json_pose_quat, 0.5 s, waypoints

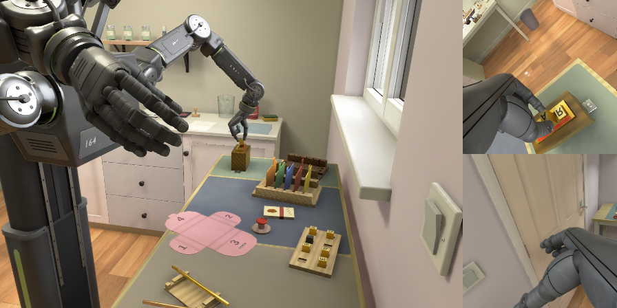R 482 -339 425, 73 37 -57, 47 -88 2, 81, tips 13 -10 103, 18 89 104, 3 90 105, -11 90 102, -24 88 86. L 274 586 113, 24 3 -97, 96 14 24, 6, tips 13 -26 104, 13 -51 106, 6 -38 54, -9 -35 48, -18 -34 44. Base. Camera 653 -664 513, -30 89 -34, 95 32 1
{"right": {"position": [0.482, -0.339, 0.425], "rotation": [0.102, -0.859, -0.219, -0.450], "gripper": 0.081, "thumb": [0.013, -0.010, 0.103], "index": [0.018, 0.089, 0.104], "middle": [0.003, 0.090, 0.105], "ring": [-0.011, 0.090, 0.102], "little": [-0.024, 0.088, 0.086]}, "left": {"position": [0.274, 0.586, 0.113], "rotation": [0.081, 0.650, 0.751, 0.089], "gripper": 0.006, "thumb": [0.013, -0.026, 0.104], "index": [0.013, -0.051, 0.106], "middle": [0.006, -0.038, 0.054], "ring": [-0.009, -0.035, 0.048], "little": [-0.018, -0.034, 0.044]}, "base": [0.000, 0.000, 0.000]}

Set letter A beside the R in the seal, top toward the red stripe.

{"right": {"position": [0.481, -0.340, 0.425], "rotation": [0.102, -0.859, -0.219, -0.451]}, "left": {"position": [0.273, 0.588, 0.103], "rotation": [0.031, 0.654, 0.755, 0.036], "gripper": 0.000, "thumb": [0.014, -0.033, 0.102], "index": [0.014, -0.043, 0.103], "middle": [0.006, -0.037, 0.055]}}
